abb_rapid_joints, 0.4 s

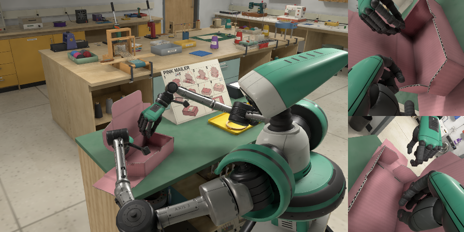R joints 81 26 -50 72 93 -77 -57, 620 -46 101, 19 14 -97, -1 99 14, 5, tips 15 38 124, 21 58 125, 4 59 125, -12 57 122, -28 60 110. L joints 76 50 -58 99 81 -55 -34, 611 134 80, 38 0 -93, -35 93 -14, 21, tips 17 -21 107, 17 -71 108, 6 -43 74, -10 -40 64, -22 -40 58. Torso joints 194. Base. Camera -133 835 734, 52 -74 -43, -82 -58 0
T_ROB_R: MoveAbsJ [80.7,26.0,-50.1,72.0,92.7,-76.7,-57.2], vmax, fine, tool0;
T_ROB_R: g_MoveTo 5.1;
T_ROB_R: Set_thumb [14.9,38.4,123.9];
T_ROB_R: Set_index [21.0,57.7,125.0];
T_ROB_R: Set_middle [4.0,59.5,125.3];
T_ROB_R: Set_ring [-12.4,57.4,121.6];
T_ROB_R: Set_little [-27.7,59.6,109.6];
T_ROB_L: MoveAbsJ [76.5,50.4,-58.1,98.5,81.4,-55.4,-33.7], vmax, fine, tool0;
T_ROB_L: g_MoveTo 21.0;
T_ROB_L: Set_thumb [16.6,-21.2,106.8];
T_ROB_L: Set_index [17.0,-71.1,108.0];
T_ROB_L: Set_middle [6.3,-43.4,73.9];
T_ROB_L: Set_ring [-9.8,-40.3,64.4];
T_ROB_L: Set_little [-21.6,-39.6,57.8];
Set_torso [193.7];
Set_base [0.0,0.0,0.0];

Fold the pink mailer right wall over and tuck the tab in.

T_ROB_R: MoveAbsJ [74.5,24.2,-51.1,71.1,90.6,-71.7,-59.3], vmax, fine, tool0;
T_ROB_R: g_MoveTo 3.4;
T_ROB_R: Set_thumb [15.0,39.0,123.8];
T_ROB_R: Set_index [21.1,55.5,124.1];
T_ROB_R: Set_middle [3.9,56.9,124.5];
T_ROB_R: Set_ring [-12.4,57.2,121.6];
T_ROB_R: Set_little [-27.6,58.9,109.6];
T_ROB_L: MoveAbsJ [77.2,51.2,-55.2,90.9,90.4,-62.3,-29.7], vmax, fine, tool0;
T_ROB_L: g_MoveTo 27.4;
T_ROB_L: Set_thumb [15.9,-17.6,106.9];
T_ROB_L: Set_index [16.3,-76.4,108.1];
T_ROB_L: Set_middle [6.2,-43.7,73.7];
T_ROB_L: Set_ring [-9.8,-40.4,65.8];
T_ROB_L: Set_little [-20.7,-39.5,59.7];
